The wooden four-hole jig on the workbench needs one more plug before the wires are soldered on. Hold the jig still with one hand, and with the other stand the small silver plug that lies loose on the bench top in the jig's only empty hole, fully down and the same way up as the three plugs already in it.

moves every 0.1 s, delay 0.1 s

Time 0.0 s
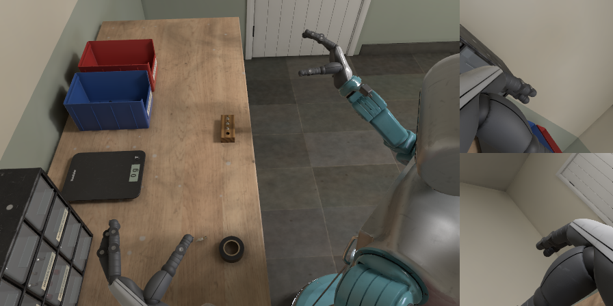C551 R550634443402483511517457589096t515488623i521606624m504606625e644705415 L469622307514490599598514487096t515512623i521394624m504394625e529684231

hold
R500497500e495502493 L500498500
R501491499e487503480 L501491499e497498505
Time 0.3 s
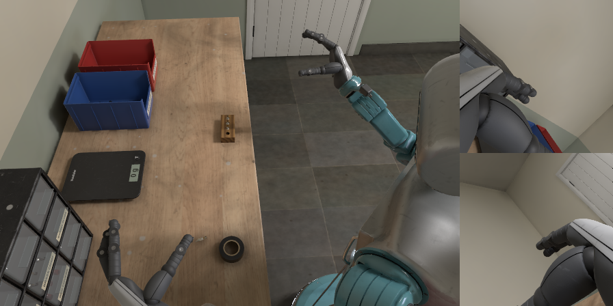C551 R550634443402483511517457589096t515488623i521606624m504606625e644705415 L469622307514490599598514487096t515512623i521394624m504394625e529684231

R501484498e483499472 L501484498e496494508
R501477499e481491472 L501478499e495487507
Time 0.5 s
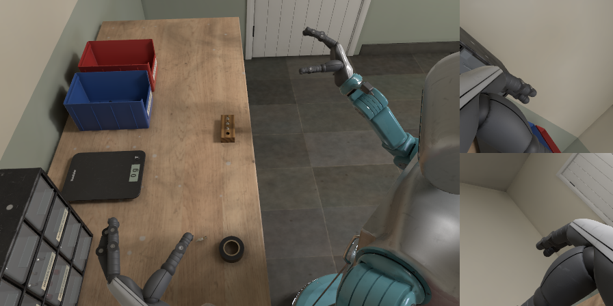C551 R550632443402483510517457589096t515488623i521606624m504606625e641706411 L469619306514490599598514487096t515512623i521394624m504394625e529683231

R501473500e480485476 L501473500e494481505
R501473500e483482481 L501472500500500501500e494479503
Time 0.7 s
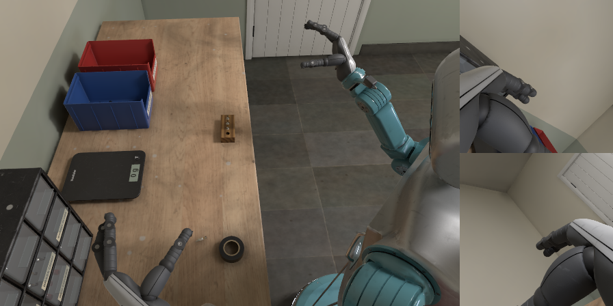C551 R550626443402483510517457589096t515488623i521606624m504606625e637704405 L469614306514490598598514487096t515512623i521394624m504394625e528681233

R500477500e488482484 L500477500e497480502
R500480500e492482485 L499481500e499482502
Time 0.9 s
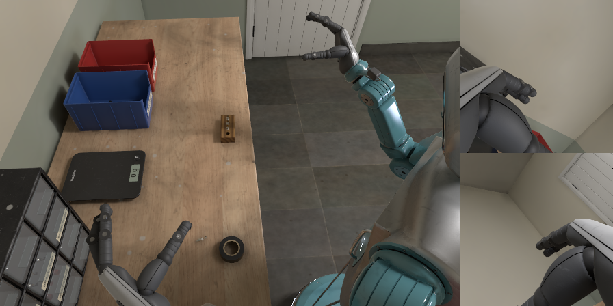C551 R550620443402483510517457589096t515488623i521606624m504606625e633700401 L470608306514490598598515487096t515512623i521394624m504394625e526676234

R500480501e492481486 L499480500e499481502
R499479501e492480486 L500479500e499480502
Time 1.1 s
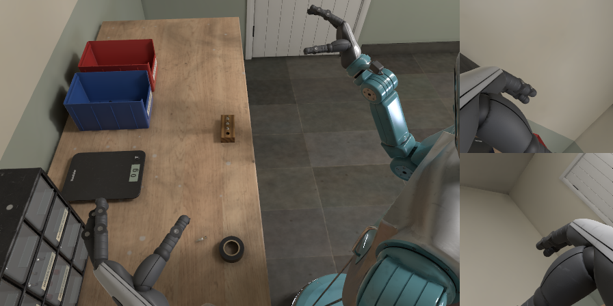C551 R550617443402483510517457589096t515488623i521606624m504606625e631696398 L469605306514490598598515487096t515512623i521394624m504394625e526672234

R499479500e492479486 L500479501e499480502
R500480500e492479485 L499479501500500499500e499481503
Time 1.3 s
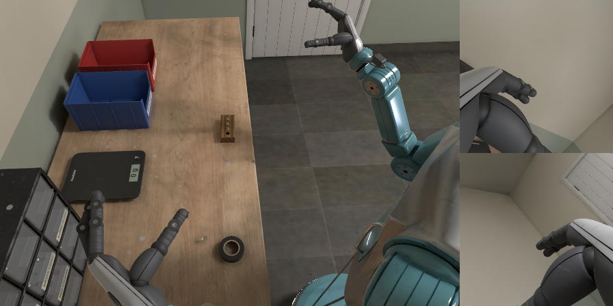C551 R550611443402483510517457589096t515488623i521606624m504606625e629691395 L469599306514490598598515487096t515512623i521394624m504394625e526668234

R500482501e492480483 L499482501e499482504
R499488501e494481482 L499487500e502486505
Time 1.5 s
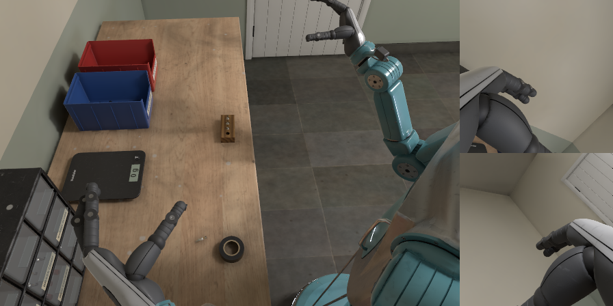C551 R550607443402483510517457589096t515488623i521606624m504606625e628687392 L469595306514490598598514487096t515512623i521394624m504394625e525663235

R499495501e494489484 L499494500e502494506
R499499500 Le500500504
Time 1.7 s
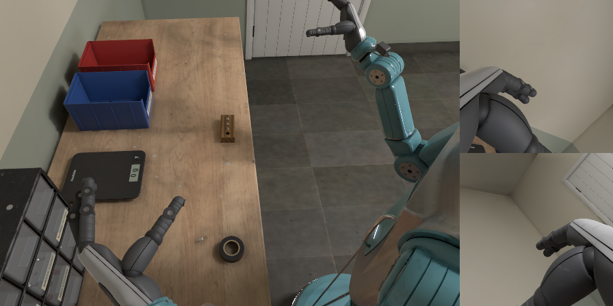C551 R550605443402483510517457589096t515488623i521606624m504606625e626683389 L469592306514490598598514487096t515512623i521394624m504394625e526660236

hold
L500499501
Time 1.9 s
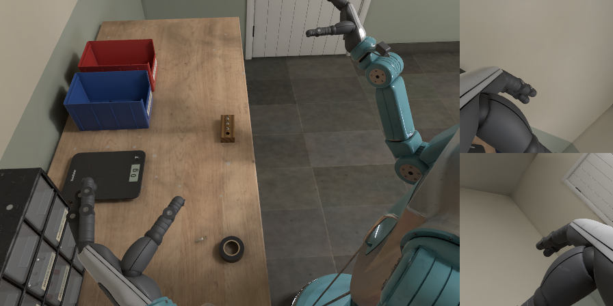C551 R550605443402483510517457589096t515488623i521606624m504606625e625682386 L469593306514490598598513487096t515512623i521394624m504394625e526660237

hold
hold
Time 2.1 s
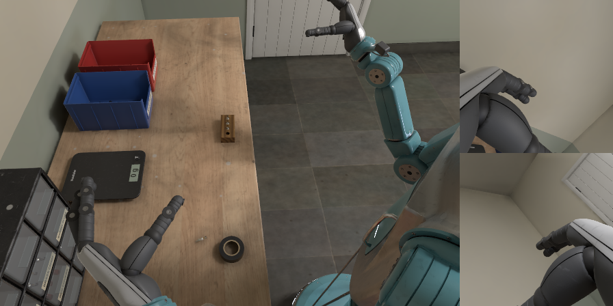C551 R550605443402483511517457589096t515488623i521606624m504606625e625682386 L469593307514490598598514487096t515512623i521394624m504394625e526660237

Ri499500500m500496500
Ri497500500m500476497
Ri496500500m501449480
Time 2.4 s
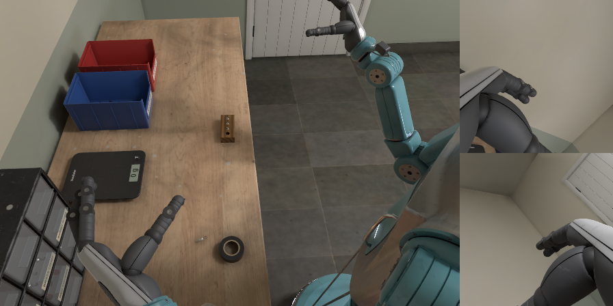C551 R550605443402483511517457589096t515488623i521606624m504606625e625682386 L469593307514490598598514487096t515512623i521394624m504394625e526660237

Ri495500500m502445456
Rm502465456
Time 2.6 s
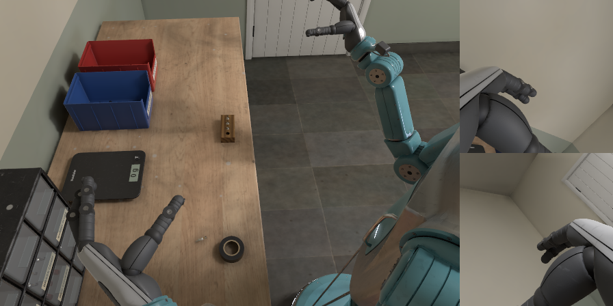C551 R550605443402483511517457589090t515488623i519606624m504580621e625682386 L469593307514490598598514487096t515512623i521394624m504394625e526660237

Rm501487472
hold
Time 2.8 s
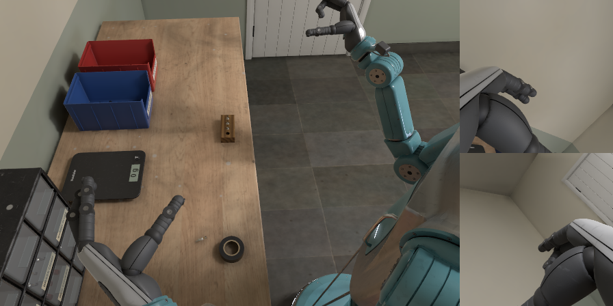C551 R550605443402483511517457589074t515488623i516605624m505549595e625682386 L469593307514490598598514487096t515512623i521394624m504394625e526660237

Rm500498495
hold
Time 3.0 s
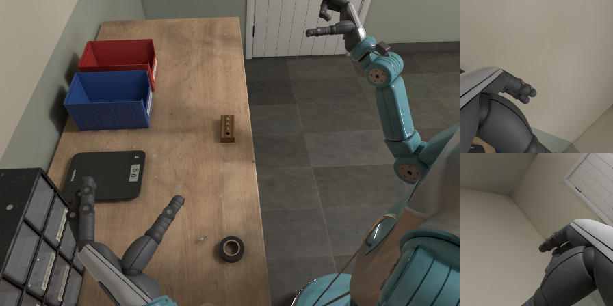C551 R550605443402483511517457589072t515488623i515605624m506544578e625682386 L469593307514490598598514487096t515512623i521394624m504394625e526660237

Rm500500497 Lm500503500
Li498500500m500520498
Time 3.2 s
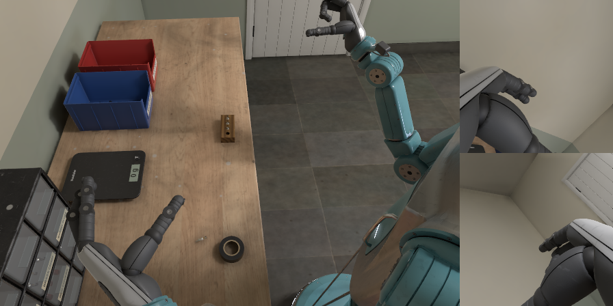C551 R550605443402483511517457589071t515488623i515605624m506543576e625682386 L469593307514490598598514487096t515512623i521394624m504394625e526660237

Li496500500m500547483
Li495500500m502556459
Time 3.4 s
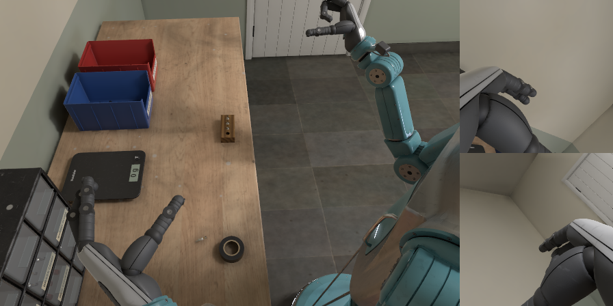C551 R550605443402483511517457589072t515488623i515605624m506544574e625682386 L469593307514490598598514487096t515512623i521394624m504400625e526660237

Lm502540454
Li498500500m502516466
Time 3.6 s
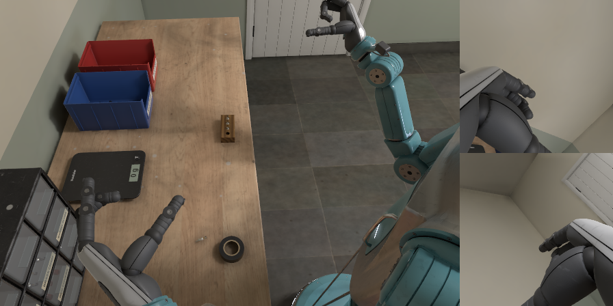C551 R550605443402483511517457589072t515488623i515605624m506544574e625682386 L469593307514490598598514487080t515512623i518394624m504440608e526660237

hold
hold
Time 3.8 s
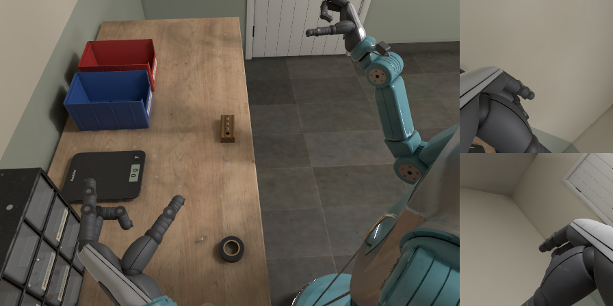C551 R550605443402483511517457589072t515488623i515605624m506544574e625682386 L469593307514490598598514487072t515512623i516396624m506456579e526660237

hold
hold
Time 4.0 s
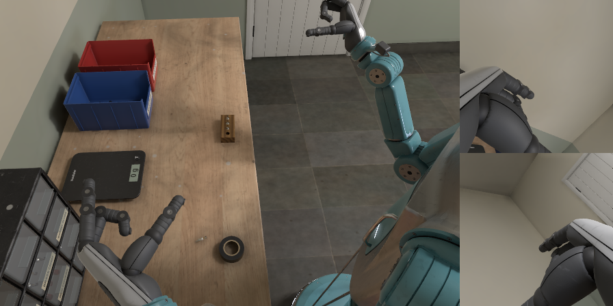C551 R550605443402483511517457589072t515488623i515605624m506544574e625682386 L469593307514490598598514487072t515512623i516395624m506456575e526660237

hold
R495509501499499497500t500502501i500492502e506500504 L493508506494501504500t500498501i499502501
R489519503497498494500t500507502i500487502e512500510 L486518513487502508500t500493501i499507501
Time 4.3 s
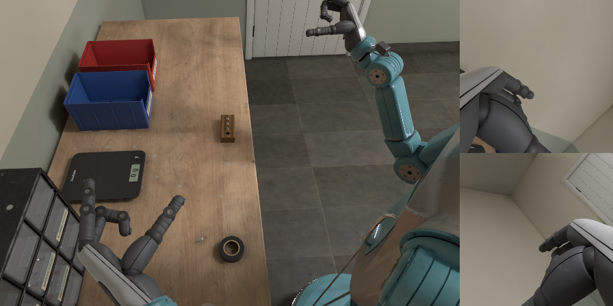C551 R550605443402483510517457589072t515488623i515605624m506544574e625682386 L469593307514491599598514487072t515512623i516395624m506456575e526660237

R482528504496498490500t500512501i500484497e518499519 L480529521480504512500t500488501i500512501
R478533504495497487500t500512501i500488494e521496526 L479538526475505514500t500487501i500511500
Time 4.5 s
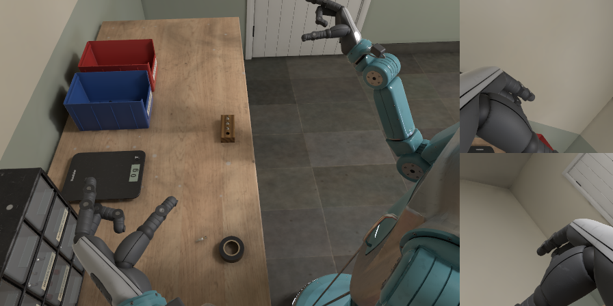C551 R547610444401489509513459590063t515491624i515595626m506544574e628682388 L465598310517504599597519483066t515509624i515401626m506456575e524658237

R477536505495497487500t500510500i500490487e520493529 L482543528473505516500t500490501i500507499
R477537506495497487500i501489485e512493523 L486545528473505516500i500508490
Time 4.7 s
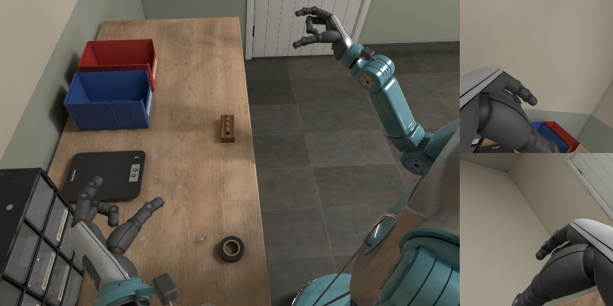C551 R543616444400497508508460591053t515497624i515587622m506544574e632681394 L462605315519519596594524477055t515502625i515408626m506456575e520654236

R476538506494497486500i501489489e503494516 L491546527473505516500t500499498i501512483
R475537505494496486500t500500497i501490494 L494547526473505517500t500495493i501511483
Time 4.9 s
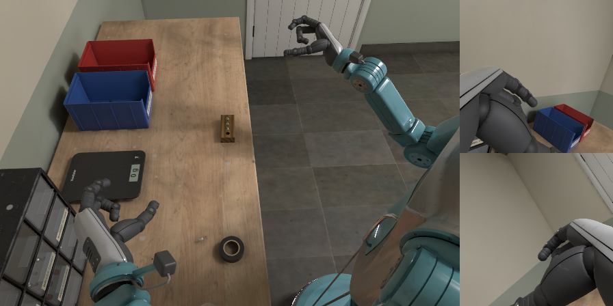C551 R537627446401509505502464593042t515504626i516578610m506544574e635680399 L458618322519545587589531465046t515497625i515415621m506456575e516650235

R475536505495496486500t500504493i501491499 L499549526473505517500t500491486i501509490
R476537506495497486500t501510486i502488500 L503550526473505516500t500489483i501510497
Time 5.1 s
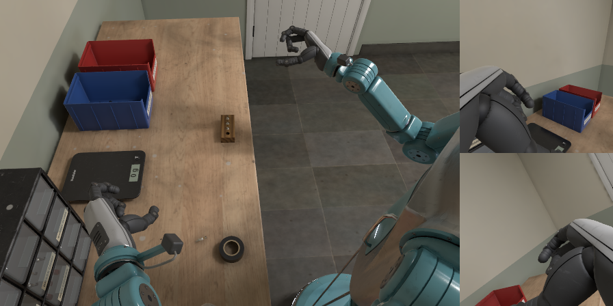C551 R531635447402519502495468595039t515504624i517573608m506544574e634679401 L457630327515564575583533455039t516493622i516422609m506456575e514645235

R476537506494497486500t501511483i501495500 L507550525473505516500t500490487i501512500
R475536505494497487500t501510488i501495500 L510550524473505516500t501489493i501505500
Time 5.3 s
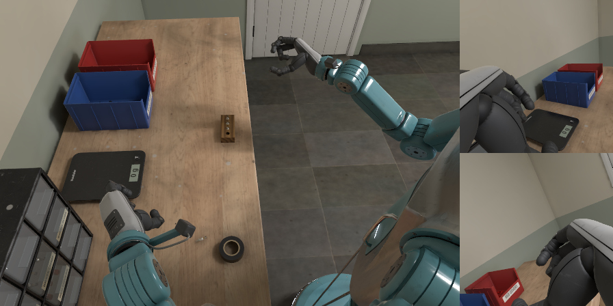C551 R526643448404529499490473596028t516512616i518566608m506544574e632677404 L458641332509579560577533445029t516486610i517428607m506456575e511640235

R475537505495497487500t501509494i500497500 L514551522473505516500t501490498i500505500
R475537505495496486500t501510498e485489513 L516552521473505516500t501491500i500501500
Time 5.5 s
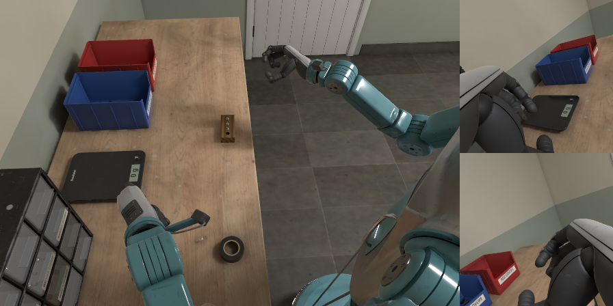C551 R521652449408538495486478596022t516517608i518565608m506544574e629676406 L460652336501590543571530436020t516480607i517433608m506456574e507637236

R476537506494496486500t501511499e484487514 L519553521473505516500t500502499i500503499m500500499
R476537506495497486500e481487511 L522552520473505516500t500504500i500501500m500501500
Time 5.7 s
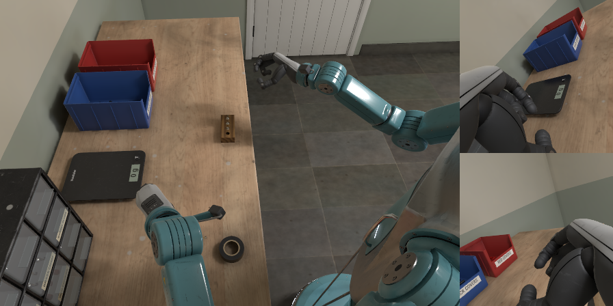C551 R515660450412547491481483597014t517524607i518563608m506544574e626673408 L463664340491597524565524428015t517474607i517434608m506456574e505640242

R476538505495497487500t499500499i500497498m500500499e478486508 L525552517473506517500t500499500
R477538505495497487500t500498500i500500499m501500500 L528550514473506516500
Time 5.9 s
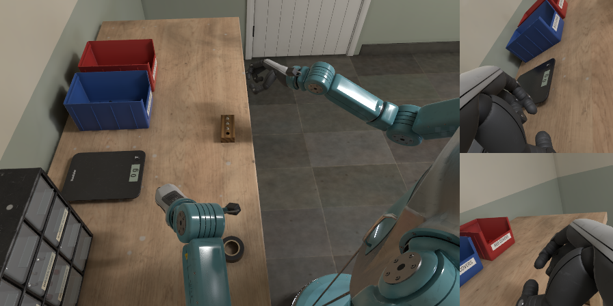C551 R512667451416553488478488597010t517528606i518562608m506544574e622671410 L466672343483598510561518423017t517478606i517435607m506456574e504646250

R481536504495497488500t500502500m500500501 L529545510476505515500
R484532503496498490500i500501501m500500501e483484510 L528539506480504512500t500499499i500501499m500499500
